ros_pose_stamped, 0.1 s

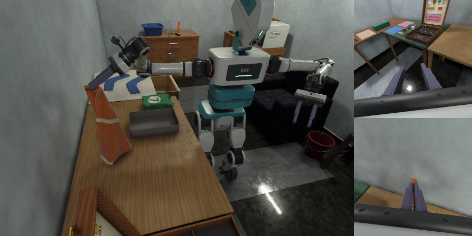R 301 -776 1221, 19 -82 -54, -97 -23 1, 4. L 481 161 1047, 63 -56 -53, -67 -75 0, 50. Base. Camera 1097 -582 1592, -80 17 -58, 19 98 2
right_pose: {position: {x: 0.3007, y: -0.7763, z: 1.2214}, orientation: {x: 0.691, y: -0.541, z: 0.374, w: 0.300}}
right_gripper: {position: 0.0044}
left_pose: {position: {x: 0.4808, y: 0.1607, z: 1.0465}, orientation: {x: 0.817, y: -0.312, z: 0.453, w: 0.172}}
left_gripper: {position: 0.0497}
base: {forward: 0.0000, left: 0.0000, turn_left: 0.000}

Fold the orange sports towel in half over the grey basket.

right_pose: {position: {x: 0.3078, y: -0.7726, z: 1.2215}, orientation: {x: 0.693, y: -0.538, z: 0.375, w: 0.299}}
right_gripper: {position: 0.0031}
left_pose: {position: {x: 0.4809, y: 0.1580, z: 1.0466}, orientation: {x: 0.817, y: -0.312, z: 0.453, w: 0.173}}
base: {forward: -0.0001, left: 0.0000, turn_left: 0.000}
